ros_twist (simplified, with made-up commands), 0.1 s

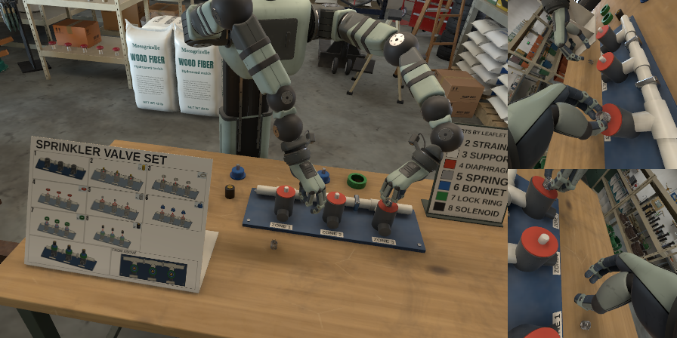R 572 -61 107, 0 -1 -100, 96 29 -1, 29, tips 13 19 104, 20 60 105, 6 60 106, -8 34 55. L 623 150 109, 0 0 -100, -6 100 0, 12, tips 12 -26 105, 20 -52 106, 5 -49 105, -8 -34 55. Base. Camera 1171 -449 707, -76 30 -58, 33 94 4

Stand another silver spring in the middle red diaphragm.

right_twist: {linear: {x: 0.041, y: -0.205, z: -0.081}, angular: {x: 0.00, y: 0.00, z: 0.00}}
right_gripper: {position: 0.029}
right_thumb: {thumb_x: 0.000, thumb_y: 0.000, thumb_z: 0.000}
right_index: {index_x: 0.000, index_y: 0.000, index_z: 0.000}
right_middle: {middle_x: 0.000, middle_y: 0.000, middle_z: 0.000}
right_ring: {ring_x: 0.000, ring_y: 0.000, ring_z: 0.000}
left_twist: {linear: {x: 0.005, y: -0.003, z: -0.007}, angular: {x: 0.00, y: 0.00, z: 0.00}}
left_gripper: {position: 0.012}
left_thumb: {thumb_x: 0.000, thumb_y: 0.022, thumb_z: 0.001}
left_index: {index_x: 0.000, index_y: -0.021, index_z: 0.001}
left_middle: {middle_x: 0.000, middle_y: 0.000, middle_z: 0.000}
left_ring: {ring_x: 0.000, ring_y: 0.000, ring_z: 0.000}
cmd_vel: {linear: {x: 0.000, y: 0.000}, angular: {z: 0.00}}
